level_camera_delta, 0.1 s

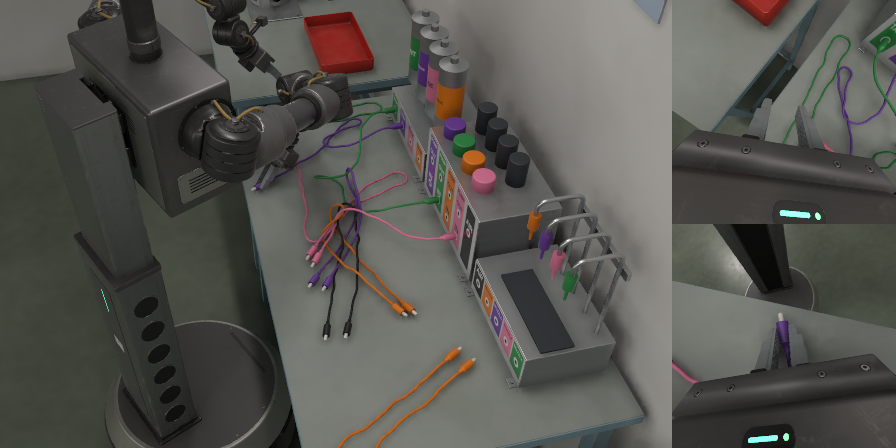R -206 1404 1574, -48 79 -39, -63 0 78, 15. L -186 1262 1886, 45 82 36, 62 0 -78, 34. Base. Camera 1420, 0 70 71, 100 1 0

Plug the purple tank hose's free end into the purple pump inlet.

R502481500500500500486 L500500500 B500500500
